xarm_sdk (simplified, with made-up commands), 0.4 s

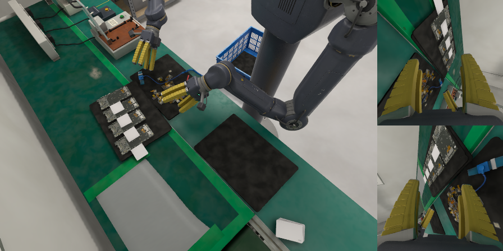R 522 -305 877, 69 50 -53, -43 -31 -85, 88. L 516 -50 876, 78 -33 -53, 49 -20 85, 89. Camera 695 434 1608, -22 -43 -88, -84 54 -6
right.set_servo_cartesian([521.6, -304.7, 877.0, -122.0, 0.1, -54.2])
right.set_gripper_position(682)
left.set_servo_cartesian([516.2, -50.4, 876.2, 121.7, 0.2, 67.2])
left.set_gripper_position(684)

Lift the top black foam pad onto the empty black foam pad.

right.set_servo_cartesian([509.5, -304.0, 890.4, -122.0, 0.1, -53.6])
right.set_gripper_position(674)
left.set_servo_cartesian([504.0, -51.3, 889.5, 121.8, 0.2, 67.3])
left.set_gripper_position(681)
